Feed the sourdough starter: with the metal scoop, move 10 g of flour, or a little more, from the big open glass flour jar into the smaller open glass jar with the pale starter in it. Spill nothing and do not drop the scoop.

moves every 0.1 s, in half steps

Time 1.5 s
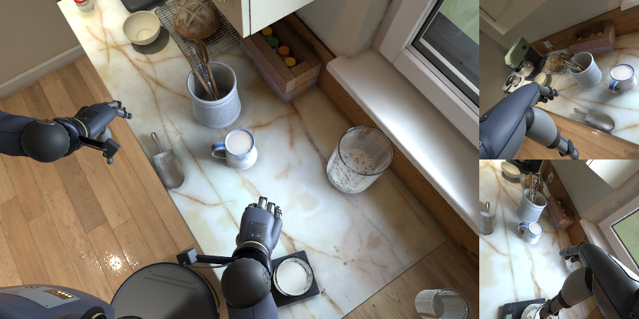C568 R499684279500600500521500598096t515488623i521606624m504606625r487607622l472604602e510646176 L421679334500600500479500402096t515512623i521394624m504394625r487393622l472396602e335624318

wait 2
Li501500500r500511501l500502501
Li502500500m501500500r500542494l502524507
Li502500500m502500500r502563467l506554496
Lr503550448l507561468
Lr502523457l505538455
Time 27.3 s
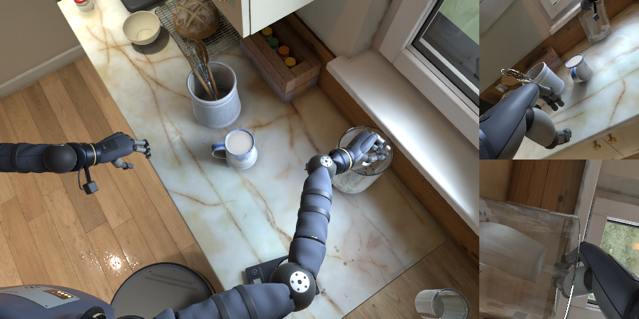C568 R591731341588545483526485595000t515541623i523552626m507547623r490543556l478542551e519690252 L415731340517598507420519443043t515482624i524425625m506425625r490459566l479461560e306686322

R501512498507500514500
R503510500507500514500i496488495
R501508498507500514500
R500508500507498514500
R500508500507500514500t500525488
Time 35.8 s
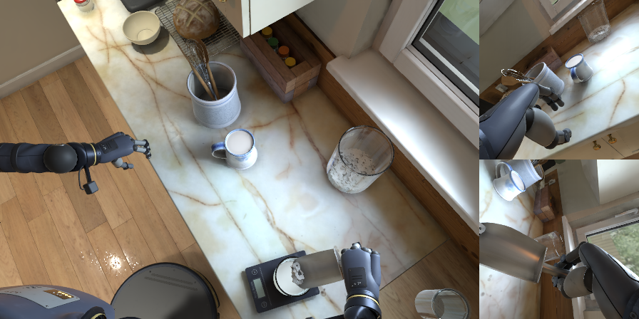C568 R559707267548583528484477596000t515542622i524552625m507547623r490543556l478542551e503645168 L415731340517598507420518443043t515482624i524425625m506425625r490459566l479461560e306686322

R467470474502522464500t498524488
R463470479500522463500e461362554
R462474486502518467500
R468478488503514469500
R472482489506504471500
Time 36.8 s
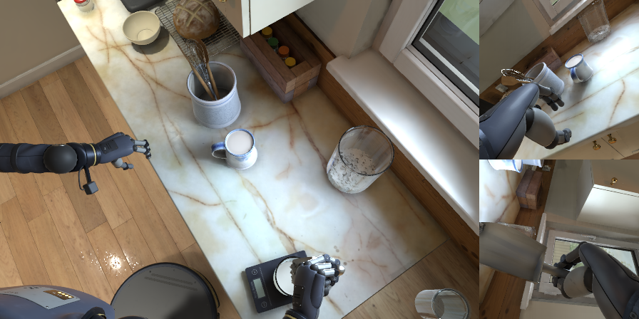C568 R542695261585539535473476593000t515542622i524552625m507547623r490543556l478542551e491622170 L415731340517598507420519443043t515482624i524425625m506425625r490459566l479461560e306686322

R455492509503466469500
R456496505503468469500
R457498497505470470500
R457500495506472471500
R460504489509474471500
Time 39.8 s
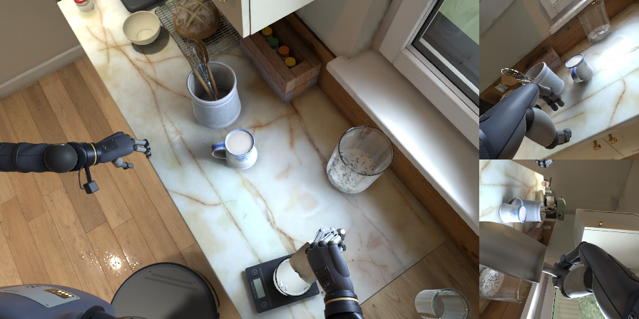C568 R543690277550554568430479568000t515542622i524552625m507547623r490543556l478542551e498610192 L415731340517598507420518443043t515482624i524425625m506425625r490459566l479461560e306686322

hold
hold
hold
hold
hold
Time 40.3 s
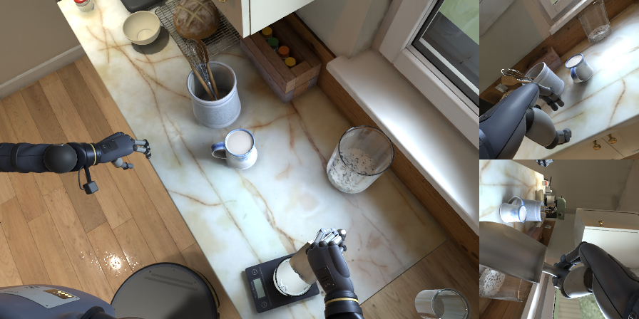C568 R543690277550554568430479569000t515542622i524552625m507547623r490543556l478542551e498610192 L415731340517598507420518443043t515482624i524425625m506425625r490459566l479461560e306686322

Re501518472
Re502538446
R500498497e502544443
Re502544449
Re502544454
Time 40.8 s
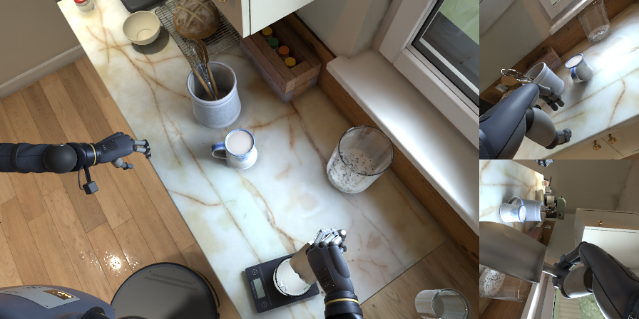C568 R543690277550554568430479568000t515542622i524552625m507547623r490543556l478542551e498619180 L415731340517598507420519443043t515482624i524425625m506425625r490459566l479461560e306686322

Re501546459
Re502544464
Rm498492495e502542470
Re501540474
Rm498493496e500542473
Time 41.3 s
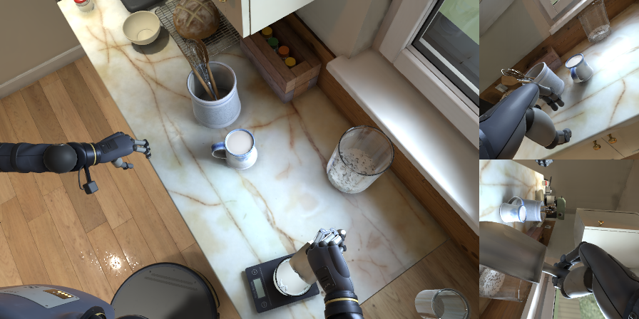C568 R543690277550554568430479569000t515542622i524552625m507547623r490543556l478542551e498631171 L415731340517598507420518443043t515482624i524425625m506425625r490459566l479461560e306686322

Rt496524488e501542477
Re501540480
Rm499491495e500538482
Rt497523489m499490494e500538484
Rm499489493e500542484
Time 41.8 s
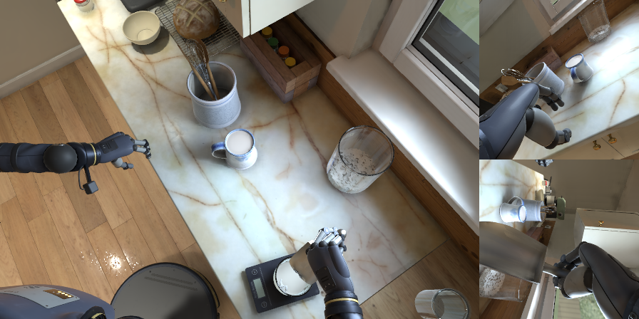C568 R543690277550554568430479569000t513542622i524552625m504547623r490543556l478542551e499643165 L415731340517598507420518443043t515482624i524425625m506425625r490459566l479461560e306686322

Rm500487491e501540487
Rm499489493e501538490
R497500503499498502500m499491495e504532495
R491502513495494503500m499492495e512508508
R482508530488488505500m499491495
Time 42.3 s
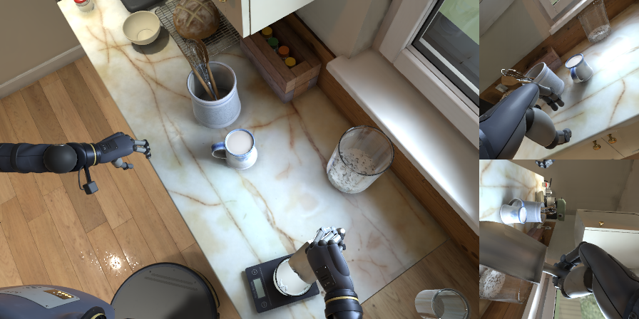C568 R543690278548556568429479567000t514542622i524552625m505547622r490543556l478542551e500651163 L415731340517598507420519443043t515482624i524425625m506425625r490459566l479461560e306686322

R468514549479480509500m500489493
R456522565472474510500m500488492
R447528573468472512500
R439532574467470514500m499490494
R432536566468470515500m499491495
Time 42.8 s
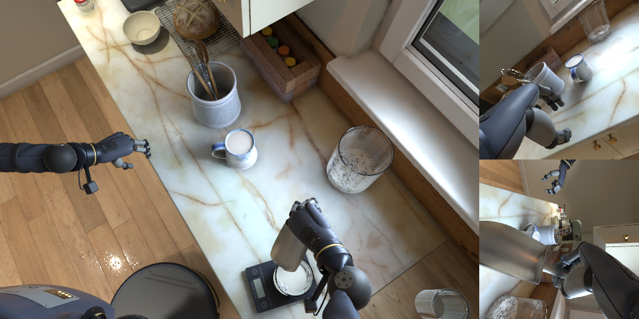C568 R529697295526576559416487553000t514542622i524552625m506546622r490543556l478542551e514642184 L415731340517598507420518443043t515482624i524425625m506425625r490459566l479461560e306686322

R429542557470470513500i496487495m499492496
R423550549468470512500m498493496e547552583
R418560543468472512500m499490494e544584581
R417570534471472512500m501486490
R418576530471474512500m501486491
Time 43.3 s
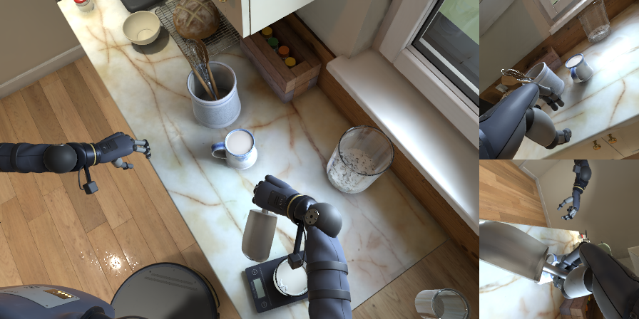C568 R507714307501593538406489531000t514542622i522553626m506546622r490543556l478542551e526660207 L415731340517598507420519443043t515482624i524425625m506425625r490459566l479461560e306686322

R422578525475476510500m499491495
R428576522478480510500m499493496
R433572522481482507500
R441570525483484507500t496523489m498494497
R448570526485486505500t500525488i499486495m498492496
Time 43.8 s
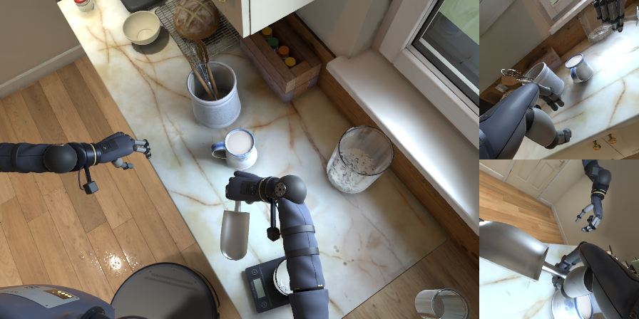C568 R487735313488598517402485515000t515542622i522553626m507546623r490543556l478542551e524690227 L415731340517598507420519443043t515482624i524425625m506425625r490459566l479461560e306686322

R454572526486488504500t499524488i499486494
R457572529488490505500t499524488i498485494m501491494
R458572527490490505500m502490494
R459566526492490503500
R466556521490490502500m501491494
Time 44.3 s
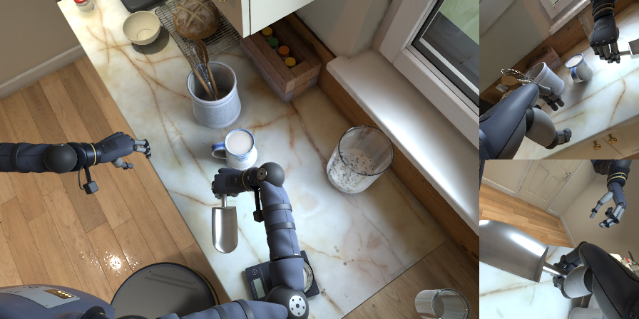C568 R475755320482598504402482507000t514543622i524552626m505546623r490544556l478542551e515705243 L415731340517598507420518443043t515482624i524425625m506425625r490459566l479461560e306686322

R476538516493494502500m500492494
R485524508496498502500
hold
Ri496485494
Rt499523489
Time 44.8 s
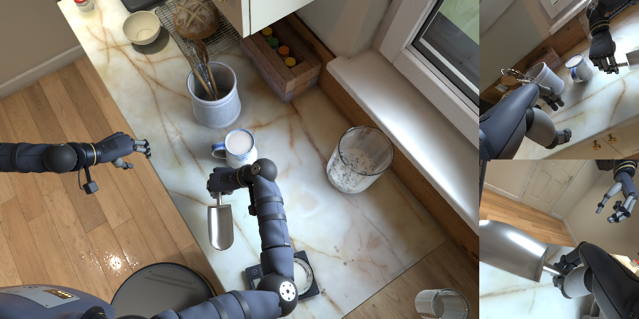C568 R471761322481598500402481504000t514543622i525552626m505546622r490544556l478542551e512708248 L415731340517598507420518443043t515482624i524425625m506425625r490459566l479461560e306686322

hold
Ri492485493m500491495
hold
Rm500492495
Rt501524489i502486495m499493496
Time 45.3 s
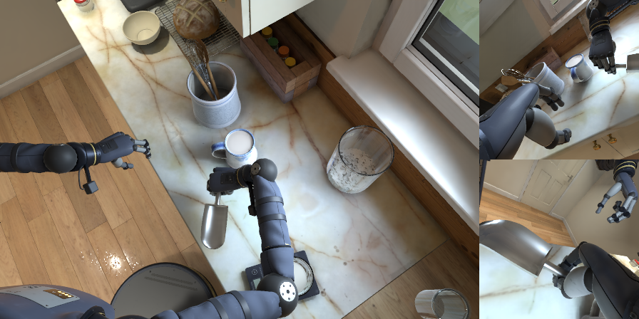C568 R471761322481598500402481505000t514543622i517553626m505546622r490543556l478542551e512708248 L415731340517598507420518443043t515482624i524425625m506425625r490459566l479461560e306686322

hold
R500500500t500524489
R500508500501500498500t497523488i497484493m498494496
R499516502506500500500
R500526500507502501500
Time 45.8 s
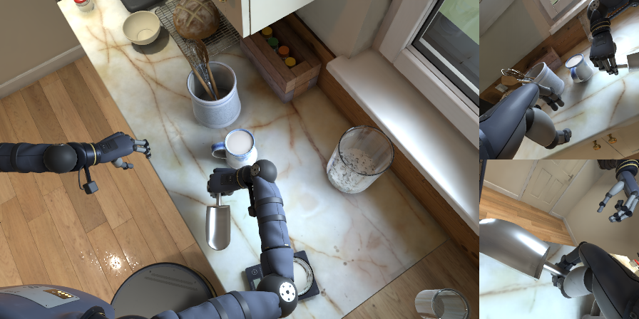C568 R471763322481598502402481504000t516543622i522553626m507546623r490543556l478542551e511709247 L415731340517598507420518443043t515482624i524425625m506425625r490459566l479461560e306686322

R500534500507502501500t497523489i498485494
R500532500504502501500i499486494m499493496
R500524500
R500516500
R500510500t497521490i496489495m498494496
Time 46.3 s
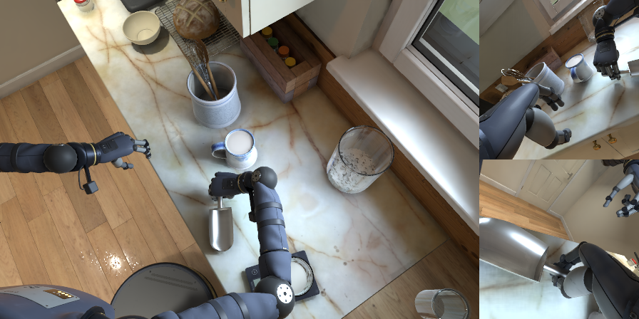C568 R471771323480598506402480505000t516543622i525551625m507546623r490543556l478542551e510712246 L415731340517598507420518443043t515482624i524425625m506425625r490459566l479461560e306686322

R500504500t498510496i498495498m499497498
Rt500499500i500501500m501500500
Rt500498500i500502500m501502500
Rt499497500i500502500m500503500
Rt498497500i500503500m501504500
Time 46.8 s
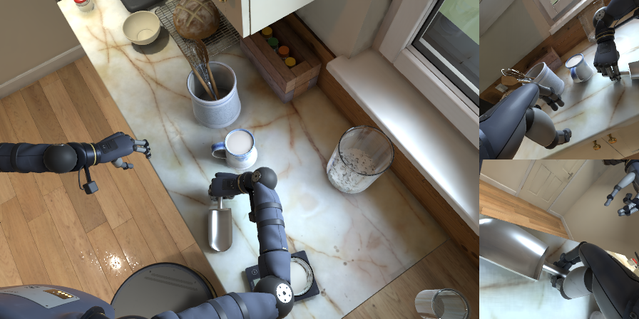C568 R471771323480598506402480505000t518540622i525554625m508548623r490543556l478542551e510712247 L415731340517598507420518443043t515482624i524425625m506425625r490459566l479461560e306686322

Rt498489501i500511500m502514501r500499502l500499501
Rt498480502i501518500m501519502r500498506l501498505
Rt499479501i500518500m499525501r500499504l500499503
Rt500484501i498511500m498519501r501497504l501499505
Rt500495500m498508501r501498504l501499504
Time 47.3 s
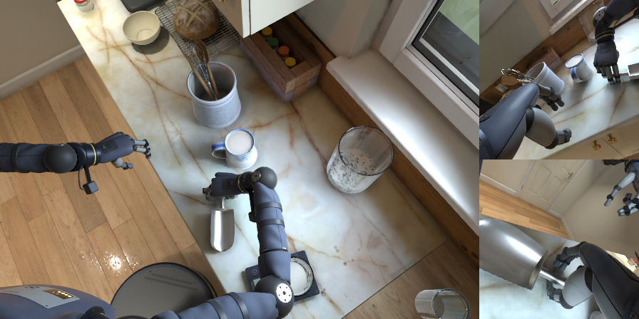C568 R471771323480598506402480505042t515517624i525574625m508575625r490541561l478540555e510712247 L415731340517598507420519443043t515482624i524425625m506425625r490459566l479461560e306686322

Rt500501500
Rm499498500r500500502l500500502
Rr499500502l500500501
hold
hold
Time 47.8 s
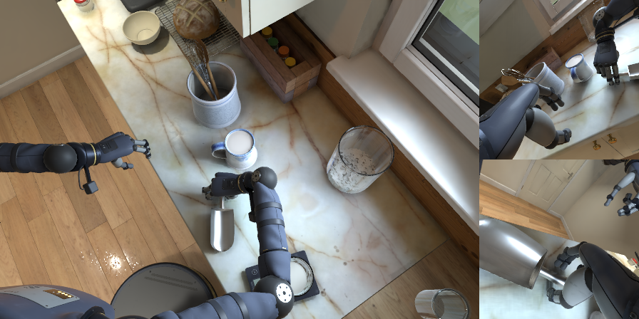C568 R471771323480598506402480505042t515518624i523575625m506576625r490539565l479539559e510712247 L415731340517598507420519443043t515482624i524425625m506425625r490459566l479461560e306686322

Rr500501501
hold
R500490500
R500476500t500497500i500503500m500503500
R501456498i500504500
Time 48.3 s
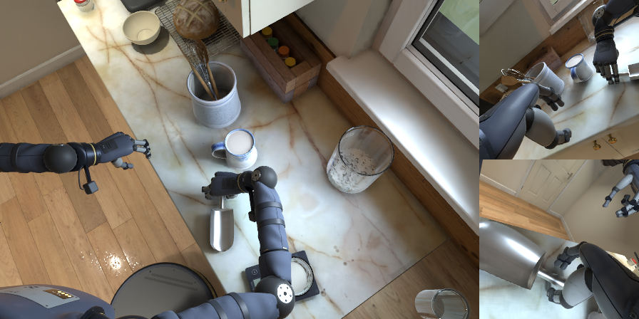C568 R471769323480598506402480505043t515518624i523575625m506576625r490540566l479539559e510711246 L415731340517598507420518443043t515482624i524425625m506425625r490459566l479461560e306686322

R503440497
R508426494t500495500i500504500m500504500
R516416490t500497500i500502500m500502500
R525410487t500494500i500506500m500505500
R530410484t500498500i500502500m500502500
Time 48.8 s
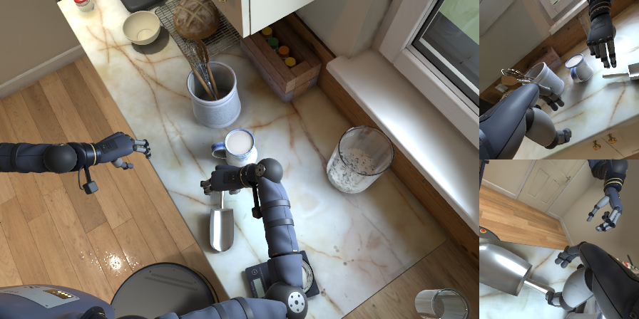C568 R475748321481598506402480505054t515512624i524581625m506581625r490540566l479539559e517702243 L415731340517598507420519443043t515482624i524425625m506425625r490459566l479461560e306686322

R527428487t500493500i500507500m500507500
R519452490500500500500m500505500
R510474495i500504500
hold
hold
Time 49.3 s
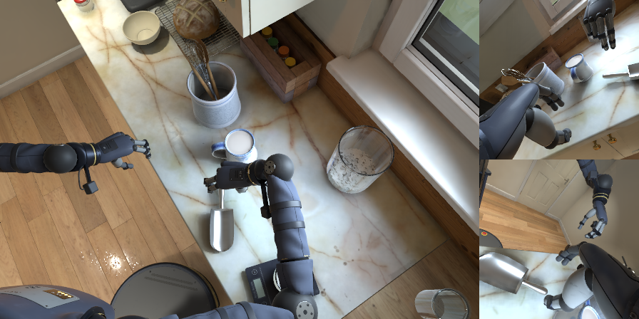C568 R480736318481598506402480505067t515506624i524588625m506588625r490540566l479539559e520697240 L415731340517598507420519443043t515482624i524425625m506425625r490459566l479461560e306686322

hold
R498500499
hold
hold
hold
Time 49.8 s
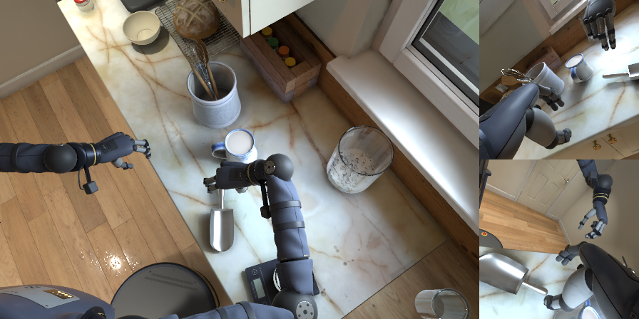C568 R479736318481598506402480505067t515506624i524588625m506588625r490540566l479539559e520697240 L415731340517598507420519443043t515482624i524425625m506425625r490459566l479461560e306686322

hold
hold
hold
hold
hold
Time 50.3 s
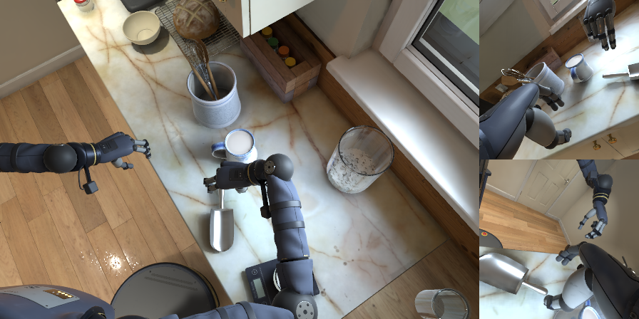C568 R479736318481598506402480505067t515506624i524588625m506588625r490540566l479539559e520697240 L415731340517598507420519443043t515482624i524425625m506425625r490459566l479461560e306686322

hold
hold
hold
hold
hold
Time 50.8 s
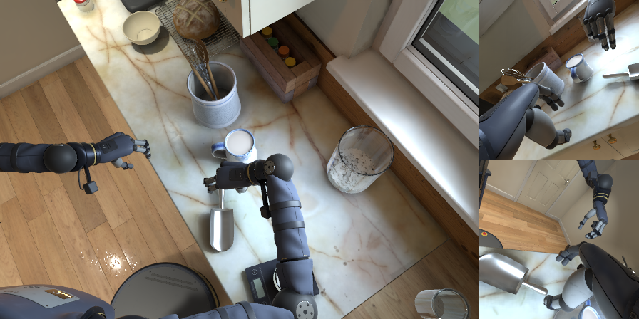C568 R479736318481598506402480505067t515506624i524588625m506588625r490540566l479539559e520697240 L415731340517598507420519443043t515482624i524425625m506425625r490459566l479461560e306686322

done
